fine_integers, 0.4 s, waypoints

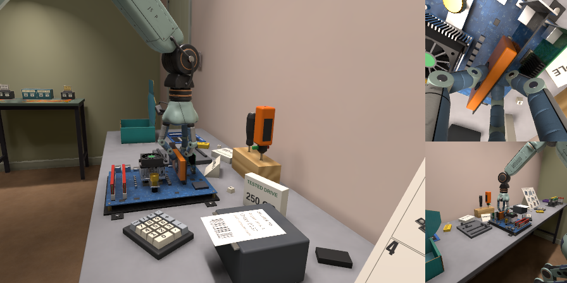R 441 145 88, 1 0 -100, 100 1 1, 7, tips 0 -19 145, 2 6 145, -7 7 142. Base. Camera 293 -525 303, 33 91 -25, 94 -33 4
44141,14460,8810,22025,22272,45,744,0,-1886,14516,217,612,14487,-730,656,14208,0,0,0

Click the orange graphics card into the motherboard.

44170,14450,9804,22048,22238,54,1163,0,-2118,14521,435,723,14504,-941,757,14216,0,2,0
